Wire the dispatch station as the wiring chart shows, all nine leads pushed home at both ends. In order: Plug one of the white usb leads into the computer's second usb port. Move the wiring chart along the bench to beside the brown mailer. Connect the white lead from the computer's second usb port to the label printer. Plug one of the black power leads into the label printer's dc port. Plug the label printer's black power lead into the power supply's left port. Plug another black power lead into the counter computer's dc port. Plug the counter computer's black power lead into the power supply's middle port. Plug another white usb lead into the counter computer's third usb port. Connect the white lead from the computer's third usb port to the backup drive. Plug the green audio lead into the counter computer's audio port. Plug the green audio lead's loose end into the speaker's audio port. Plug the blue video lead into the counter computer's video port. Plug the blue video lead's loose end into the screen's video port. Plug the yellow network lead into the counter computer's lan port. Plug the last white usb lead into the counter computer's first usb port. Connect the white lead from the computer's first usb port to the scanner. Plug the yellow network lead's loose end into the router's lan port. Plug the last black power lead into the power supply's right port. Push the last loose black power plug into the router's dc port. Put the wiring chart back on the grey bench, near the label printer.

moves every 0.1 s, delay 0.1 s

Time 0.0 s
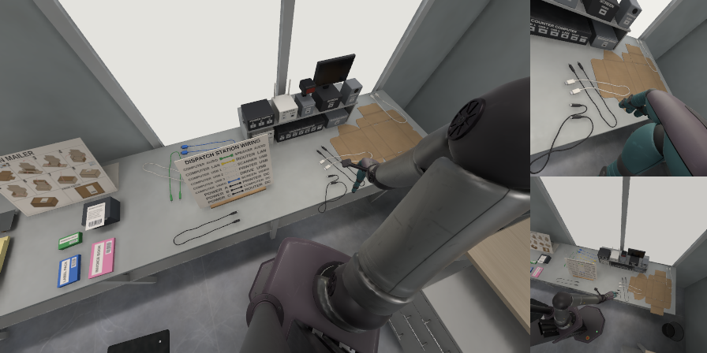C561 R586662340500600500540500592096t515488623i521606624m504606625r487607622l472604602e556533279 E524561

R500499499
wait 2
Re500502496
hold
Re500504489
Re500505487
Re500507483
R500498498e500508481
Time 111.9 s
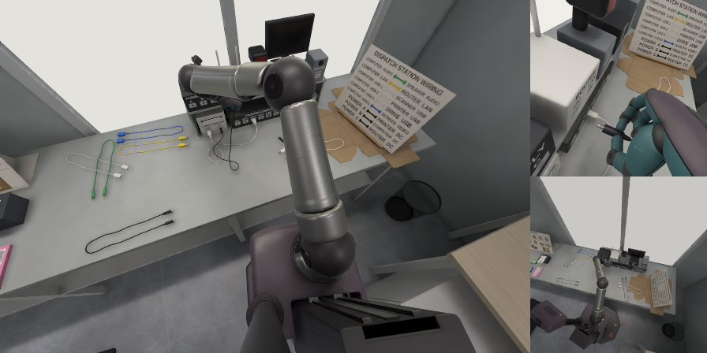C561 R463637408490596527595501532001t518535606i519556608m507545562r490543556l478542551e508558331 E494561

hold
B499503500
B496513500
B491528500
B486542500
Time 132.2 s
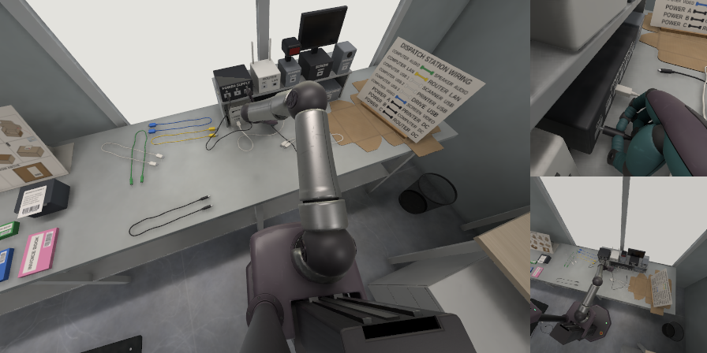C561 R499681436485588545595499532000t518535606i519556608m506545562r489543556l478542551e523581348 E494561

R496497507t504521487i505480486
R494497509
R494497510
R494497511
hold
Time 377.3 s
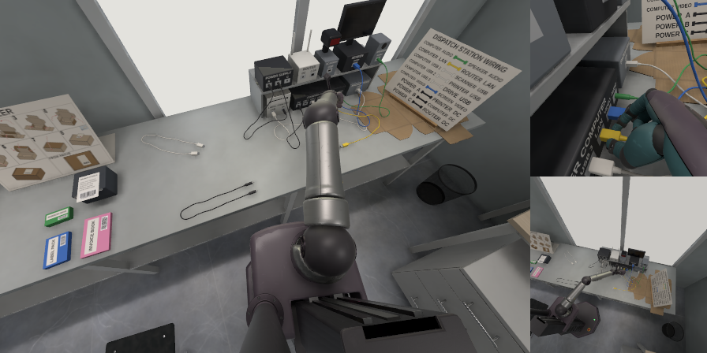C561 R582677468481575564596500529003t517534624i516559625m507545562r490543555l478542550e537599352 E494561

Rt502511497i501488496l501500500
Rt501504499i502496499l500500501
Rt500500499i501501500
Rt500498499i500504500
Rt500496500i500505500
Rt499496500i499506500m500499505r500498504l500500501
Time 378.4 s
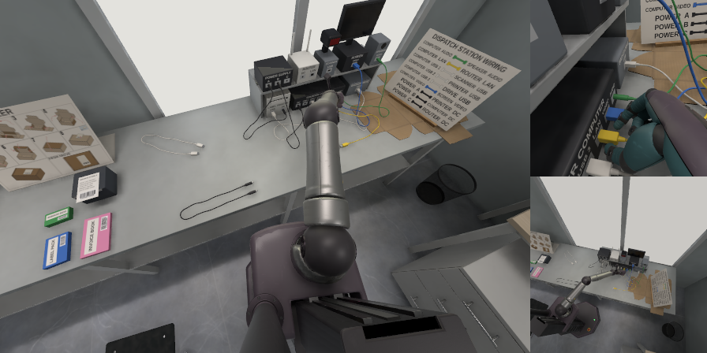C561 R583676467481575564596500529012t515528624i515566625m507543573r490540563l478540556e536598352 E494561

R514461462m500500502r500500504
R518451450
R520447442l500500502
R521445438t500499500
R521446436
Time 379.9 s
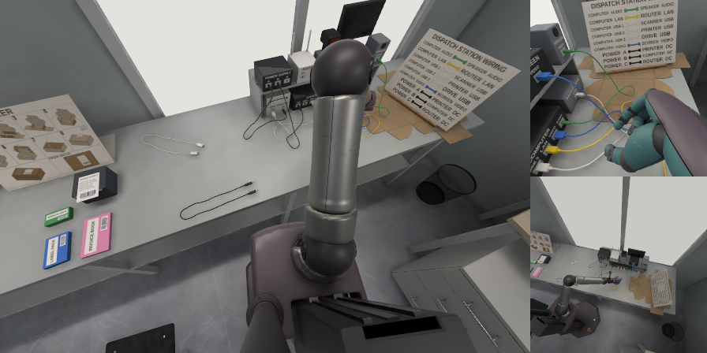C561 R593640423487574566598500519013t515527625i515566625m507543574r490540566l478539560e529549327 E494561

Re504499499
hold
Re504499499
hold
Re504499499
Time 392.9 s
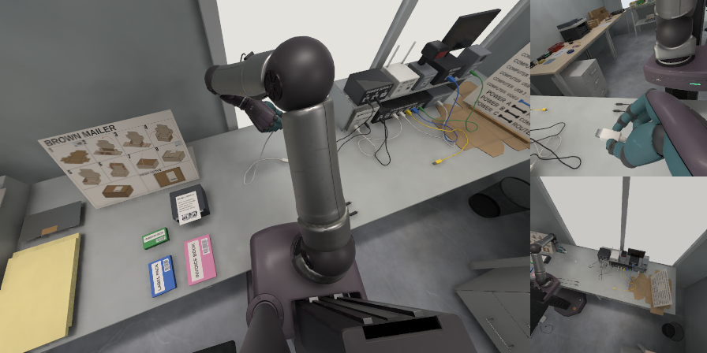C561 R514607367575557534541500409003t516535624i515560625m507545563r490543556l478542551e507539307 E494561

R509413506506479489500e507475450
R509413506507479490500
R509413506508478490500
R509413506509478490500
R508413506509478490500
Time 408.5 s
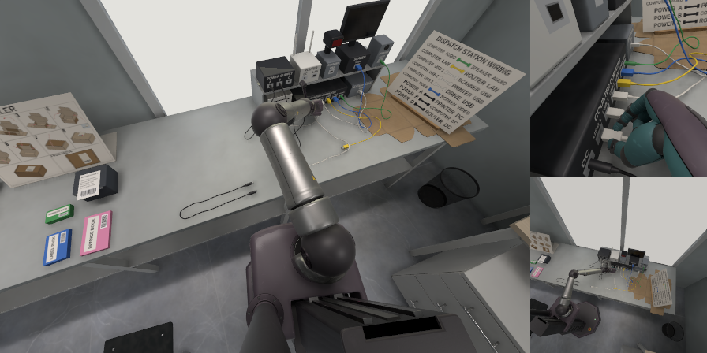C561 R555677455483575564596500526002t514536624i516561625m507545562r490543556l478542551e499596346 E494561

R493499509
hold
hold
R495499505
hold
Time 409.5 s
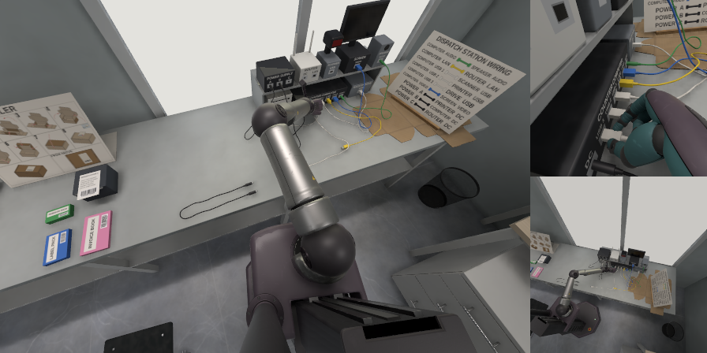C561 R555677455482575564596500527002t516535624i516560625m507545562r490543556l478542551e500595346 E494561

hold
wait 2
Rt504518494i503482493
Rt500501500i500501500
Rt500498500i500502500
Rt500497499i500504500
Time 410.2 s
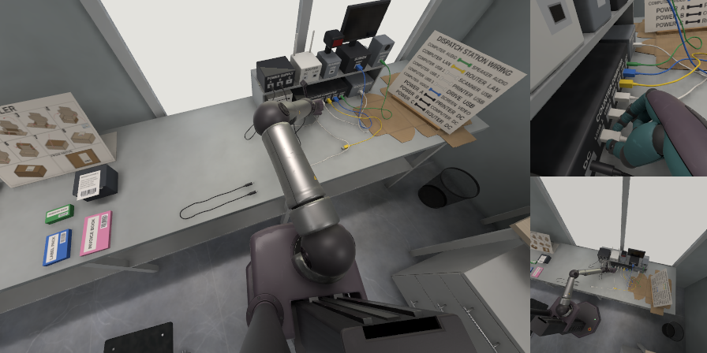C561 R555676455482574564596500527005t516533625i516561625m507545562r490543556l478542551e501594346 E494561

Rt500494499i500506500m500500502r500499502l500499501
Rt499495499i499504500m500497504r500500504l501497503
Rt499496500m499500507r500499505l501498505
Rt500499500m499500506r500497505l500499503
R503499491m500500504r500497504l500500502
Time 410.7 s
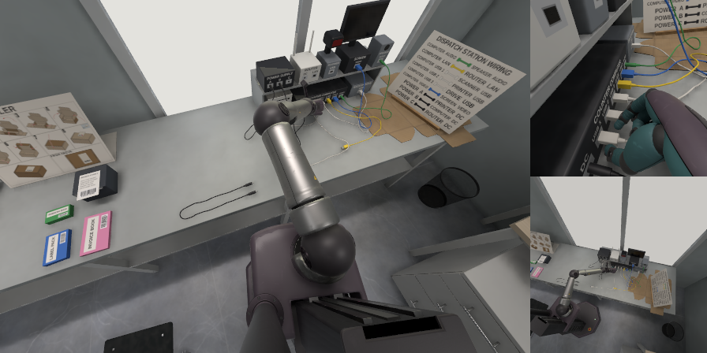C561 R556676455482575564596500527014t515526624i515566625m506543568r490542560l479539555e501594346 E494561

R509497477m500500502r500498503l500500502
R516495459m500500502r500500502
R521493443m500500502r500500502
R524493431m500500502l501500502e525443486
R525491425m500500502r500500502e530443484
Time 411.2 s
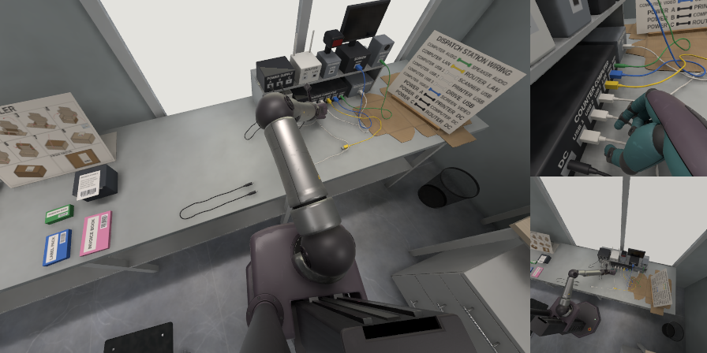C561 R561675443483574565596500526014t515526624i515567625m507543572r490540565l478539557e506580344 E494561

R525489423m500500502
R525486423l500500501
R525481423500499500500
R524476425500498500500
R520474427500493500500
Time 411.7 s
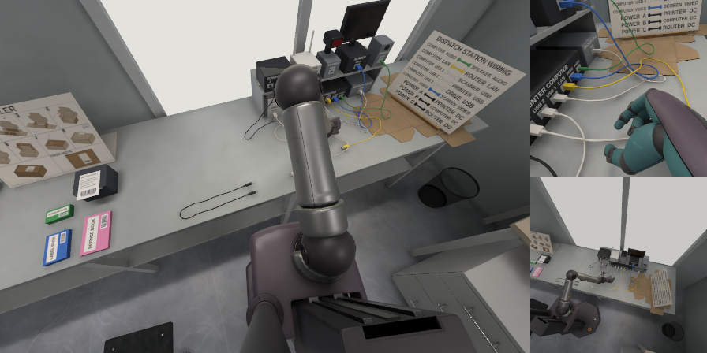C561 R571669412483574564596499527014t515526624i515567625m507543574r490540566l479539559e518560335 E494561

R511475431500484500500e553453463
R500480440500475501500e559461464
R488487452500467501500e558472469
R481493464500463501500e553483476
R476498471500461501500
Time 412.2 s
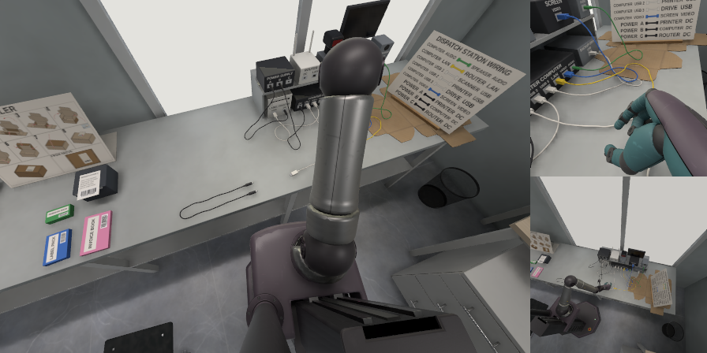C561 R572663391468575558587499550014t515526624i515567625m507543574r490540566l479539559e538546324 E494561

R475500475500461501500
R474502477500461501500
R475502478500461501500
R474503478500461501500
R475503478500461500500
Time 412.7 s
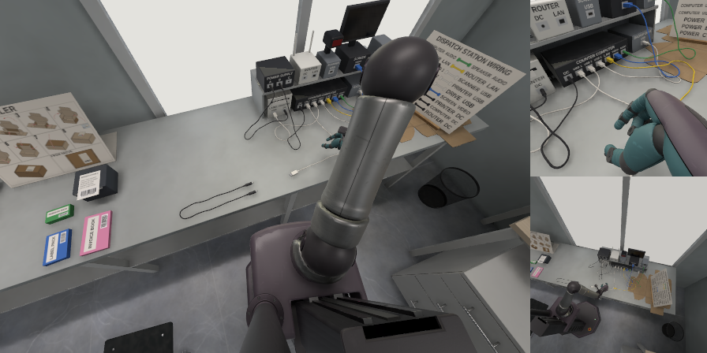C561 R560663381441574532548499588014t515526624i515567625m507543574r490540566l479539559e551546320 E494561

R474503478500461500500
R474502479500461500500
R474502479499461500500
R474503479499461500500
R474504479499461500500
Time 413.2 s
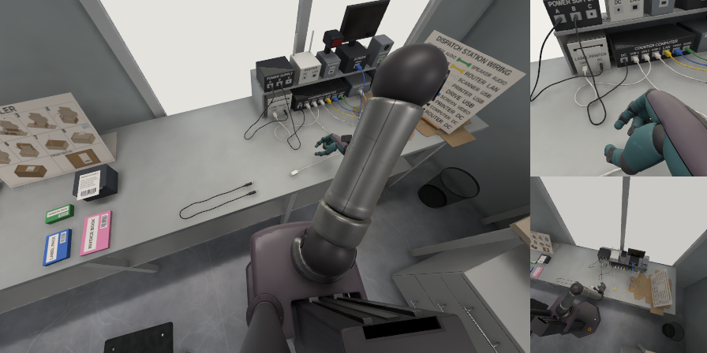C561 R550663372433574503504499600014t515526624i515567625m507543574r490540566l479539559e554549323 E494561

R473508479500462500500
R473513480500463501500
R477521483500469501500
R484528488500478500500
R492527493
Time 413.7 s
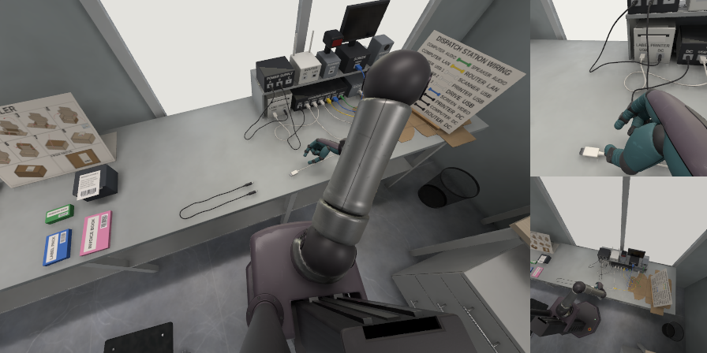C561 R540668364439574472458500591014t515526624i515567625m507543574r490540566l479539559e554556330 E494561

R497519496500495500500
R499510498
hold
hold
hold
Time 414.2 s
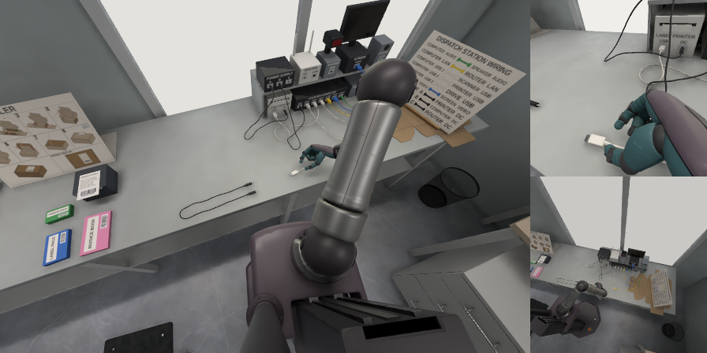C561 R539674362441574468452500587014t515526624i515567625m507543574r490540566l479539559e555560333 E494561

hold
hold
hold
R499499500
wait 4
R493505495
R487512492
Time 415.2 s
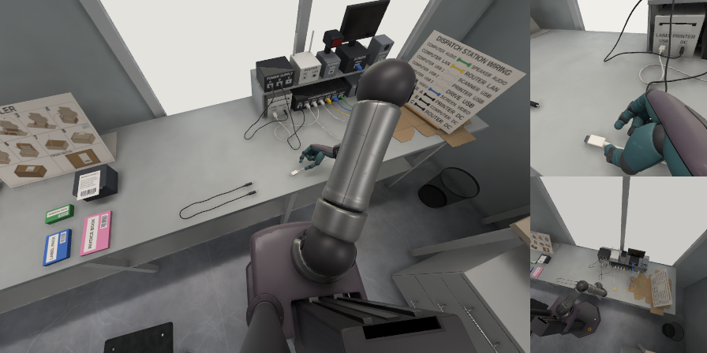C561 R539674363441574468452500588014t515526624i515567625m507543574r490540566l479539559e554560333 E494561

R481518489
R480521489500500499500
R484520491
R488518493
R494512495
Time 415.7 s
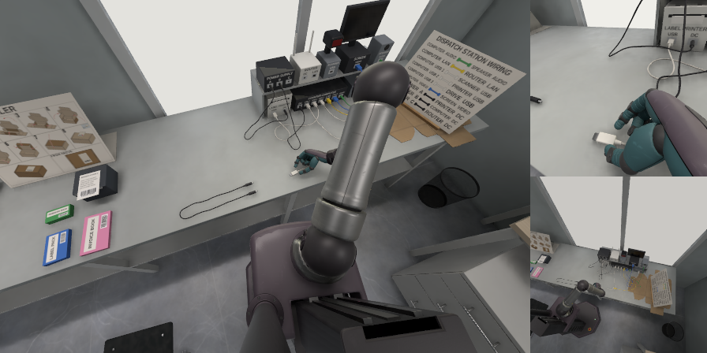C561 R532682359441574467452500588014t515526624i515567625m507543574r490540566l479539559e554563335 E494561

hold
hold
Rt500503500i501496500
hold
Ri500496500
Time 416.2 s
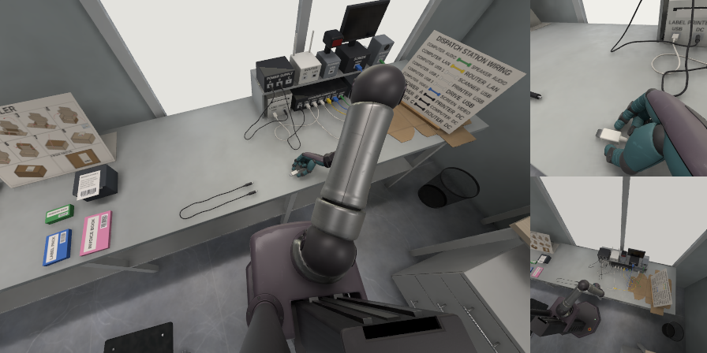C561 R532683359442574468452500588010t516528624i516564625m507543574r490540566l479539559e554564336 E494561

Rt499503500i500496500
Ri500496500
Rt499503500i500495500
Rt499503500i500495500
Rt500502500i501497499
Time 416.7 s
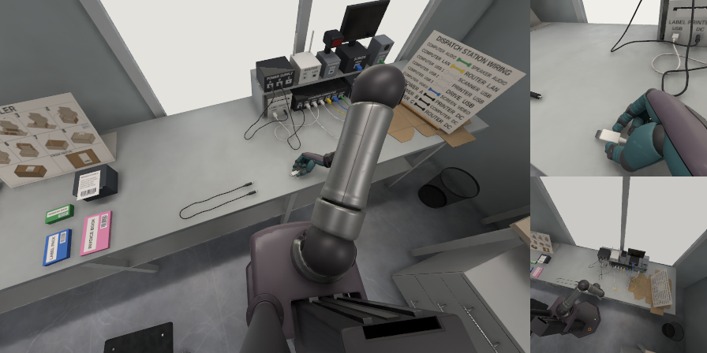C561 R532683359442574468452500588007t515530624i516560626m507543574r490540566l479539559e554564336 E494561

Rt500507498i501493497m500500499r500501498l500500499
Rt501512496i502488495m500500497r500500497l501500497
Rr500500497
Rt500507498i501494498m500500497r500500497l501501497
Rt500504499i501496499m500500497r500500497l501500498
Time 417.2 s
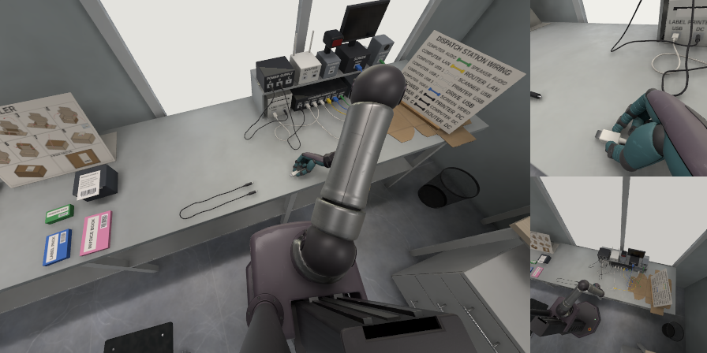C561 R532683359442574468452500588005t516531624i516558625m507543571r490540563l479539557e554564336 E494561

Rm500500497r500500497l500500498
Rm500500497r500500497l500500498
Rm500500497
hold
R500497499t500506499i501493498m500501498r500501499l500501499
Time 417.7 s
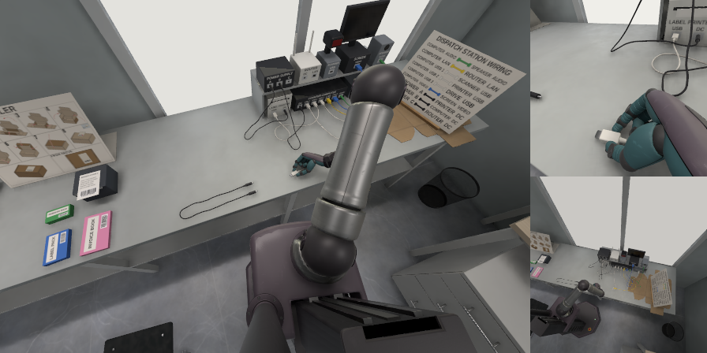C561 R532683359442574468452500588005t516531624i516559625m507544566r490540559l479540553e554564336 E494561

R500483500t500509498i501490497m500501498r500501498
R501465502500502500500t500510497m500501498l500501499
R508448512500508500500t501511497i501489497m500501498r500501498l500501499
R517440523500515500500l500501499
R527443539500525500500i502489496l500501499
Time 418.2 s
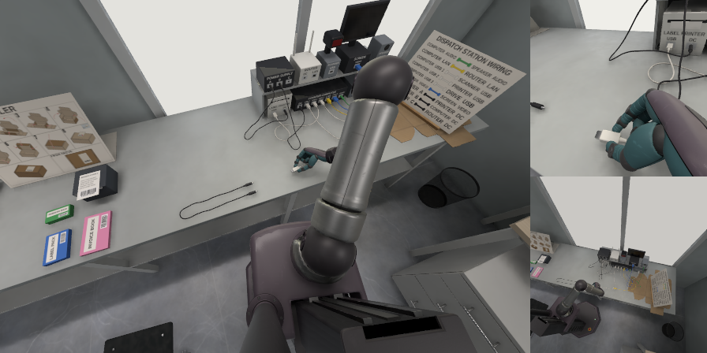C561 R534669363439575473460500591006t515531624i516559626m507545563r490542557l478541552e551555330 E494561

R534451550500532501500r499501499
R540460558500537501500
R542467562501539501500t502512497i502488496r499501499
R543470563501541500500t502515496i502486495
R542472564500541500500t502518495i503483494
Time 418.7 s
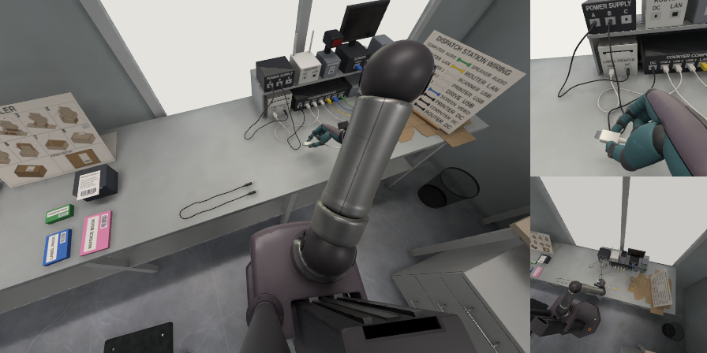C561 R549654387433574504507500600005t516532624i516558625m507545563r489542556l478542551e548547322 E494561

R542472564500542500500t502520493i503481492
R541473564500542500500t502522492i504478491
R541473564501542499500t503524491i505476489
R540473565501542499500
R540473565501542499500
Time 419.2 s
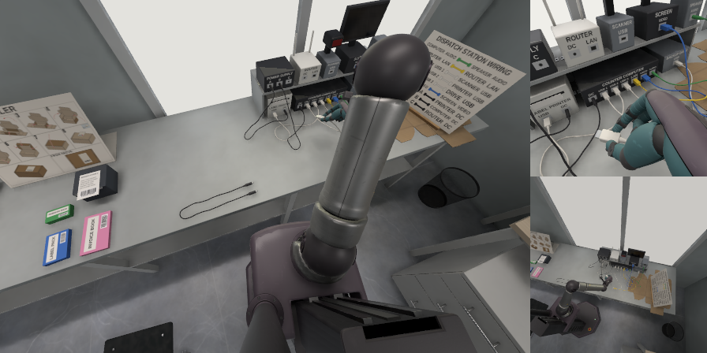C561 R563645410443574535553500585004t516532624i516558625m507545563r489543556l478542551e543544321 E494561

R538474564500541500500
R532477556500535500500
R526481547500529499500
R521486539500524499500
R518487537501522499500
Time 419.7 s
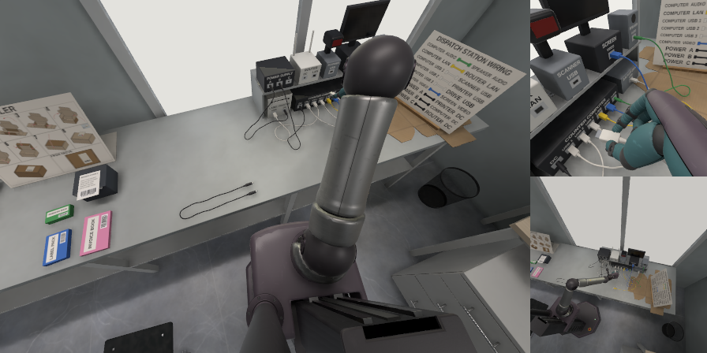C561 R576638432463575556584501554004t516532624i516558625m507545563r489543556l478542551e542547324 E494561

R516487546501521499500
R513488557501522499500t502518493i504481492m500500499r500501499
R506494558500517500500t501511496i502489496l500500499
R498500551
R494503535t501514496i500486495
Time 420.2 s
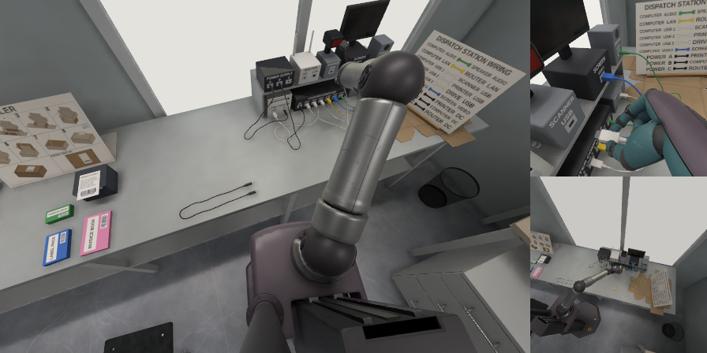C561 R581635452479575563595500532005t516532624i516559625m507545562r490543555l478542550e554557330 E494561

R494502519500502500500t501510497i501489496
hold
hold
Rt501511497
hold
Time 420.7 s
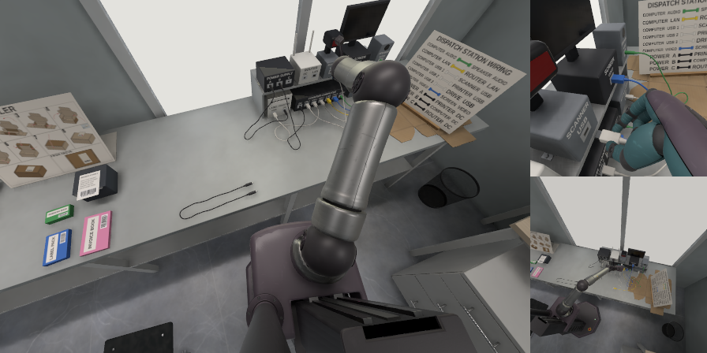C561 R579635457480575563595500531005t515531624i516558625m507545562r490543555l478542550e554561334 E494561

hold
R499499503
R498499507499500499500
R497499510
R497499510
R497499509
R497499507500501500500
